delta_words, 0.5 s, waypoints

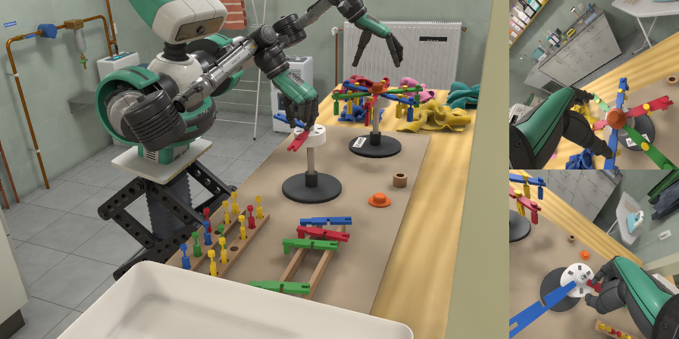R 82 437 1119, -7 99 8, 89 10 -45, 10, tips 15 29 124, 15 63 125, 7 44 74, -10 40 66, -22 39 60. L 323 373 1402, 0 100 -1, -97 0 25, 96, tips 15 12 123, 21 -106 124, 4 -106 125, -13 -107 122, -28 -104 102. Base. Camera 640, -3 44 90, 100 7 0

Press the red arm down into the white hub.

R left 1 down 10 near 1 tipaway 0 open 4t500500500i498509502m500500500r500500500l500500500 L right 1 B500500500
